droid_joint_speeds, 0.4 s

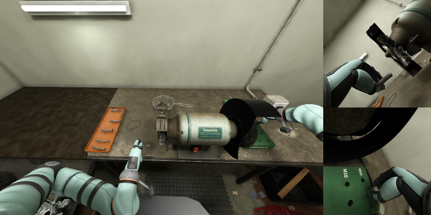R joints 21 74 -15 79 112 -61 -24, 501 -494 79, 12 -5 -99, 85 52 8, 10, tips 13 28 104, 18 49 104, 3 53 105. L joints 36 40 -91 139 -13 -133 134, 331 100 103, 81 -1 -59, -59 0 -81, 7, tips 11 -29 104, 18 -47 105, 3 -49 105. Torso joints 323. Base. Head 2 40. Camera 103 3 550, 73 2 -68, 3 -100 0

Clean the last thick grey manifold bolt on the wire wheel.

[0.00, -0.01, 0.00, 0.00, 0.00, 0.00, 0.00, 0.99, 0.000, 0.000, 0.000, 0.000, 0.000, 0.000, 0.000, 0.000, 0.000, -0.02, -0.46, -0.04, -0.16, -0.05, -0.19, -0.16, 1.00, 0.000, 0.000, 0.000, 0.000, 0.000, 0.000, 0.000, 0.000, 0.000, 0.003, 0.000, 0.000, 0.000, 0.00, 0.00]
